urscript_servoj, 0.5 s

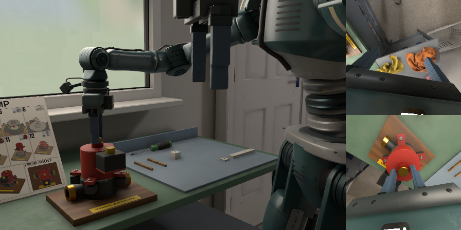R joints 61 28 -65 75 63 -93 -133, 540 -176 177, 0 0 -100, -11 -99 0, 34. L joints 103 72 -90 127 101 -97 56, 345 282 365, 0 0 -100, 0 100 0, 110. Torso joints 490. Base. Camera 451 739 393, -12 -98 -17, -99 13 0
servoj([1.0693, 0.4907, -1.1321, 1.3157, 1.0971, -1.6243, -2.3210]) # right
rq_move(175) # right
servoj([1.7917, 1.2548, -1.5669, 2.2191, 1.7557, -1.6988, 0.9768]) # left
rq_move(0) # left
set_torso([0.490])
set_base([0.000, 0.000, 0.0000])

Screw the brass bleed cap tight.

servoj([1.0423, 0.4773, -1.0826, 1.3132, 1.0617, -1.6503, -1.9676]) # right
rq_move(217) # right
